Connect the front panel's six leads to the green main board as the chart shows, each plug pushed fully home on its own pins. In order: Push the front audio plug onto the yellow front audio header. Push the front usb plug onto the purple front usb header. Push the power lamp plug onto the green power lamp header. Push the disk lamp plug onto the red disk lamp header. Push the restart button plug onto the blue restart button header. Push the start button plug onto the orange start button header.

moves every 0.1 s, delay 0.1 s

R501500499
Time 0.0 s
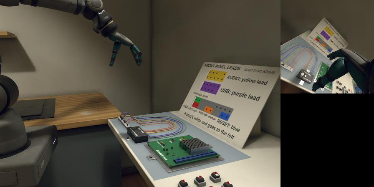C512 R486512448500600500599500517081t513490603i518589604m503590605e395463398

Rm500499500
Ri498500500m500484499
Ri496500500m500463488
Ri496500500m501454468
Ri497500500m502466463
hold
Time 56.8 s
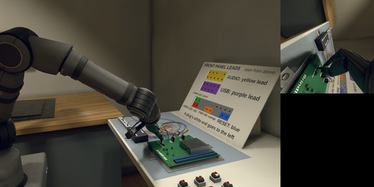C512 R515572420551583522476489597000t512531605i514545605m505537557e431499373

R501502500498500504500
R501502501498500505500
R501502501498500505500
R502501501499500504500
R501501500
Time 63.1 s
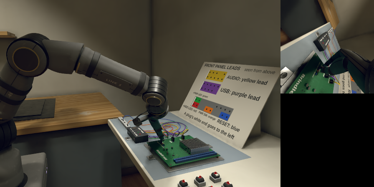C512 R516573421533594509477498597003t513528605i513550606m505537561e436502378

R500499500t500498499i499504499
hold
Ri500499501
hold
hold
R496491499
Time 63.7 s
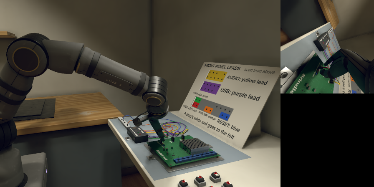C512 R516572421533594509477498597006t513526604i513553606m506536562e436502378

R492481499500501500500
R487471500500505500500
R484467503500509500500
R482471511500514499500
R482479519500517499500
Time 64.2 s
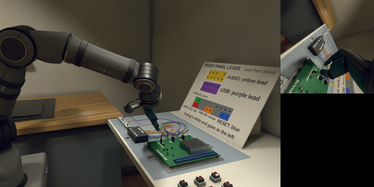C512 R511562421534594507485499599006t513526604i513553606m506536562e429497380

R482490527501520499500
R483496531501521498500
R482500534501522498500
R481501536501522498500
R481501537501522498500
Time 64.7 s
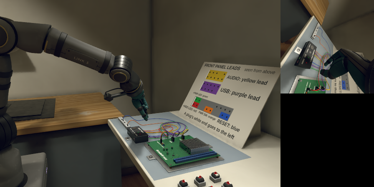C512 R502558436537593494521497598006t513526604i513553606m506536562e411489388

R481501537501522498500
R483500534501521499500
R484500532501519499500
R485500531501518499500
R485500532501518498500
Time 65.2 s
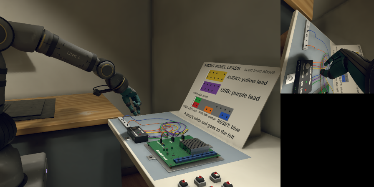C512 R494559450536592484549496587006t513526604i513553606m506536562e407489391

R485500532501519498500
R485500533501521497500
R484499535501522497500
R483499537502523497500
R483499536502523497500
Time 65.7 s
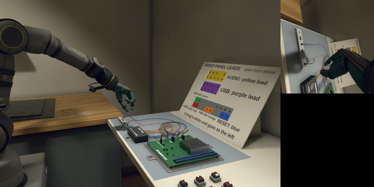C512 R486559468531591473576493565006t513526604i513553606m506536562e413491399

R485500532501523497500
R487501528501522498500
R489504524501518498500
R490506520501514499500
R492509517500510499500
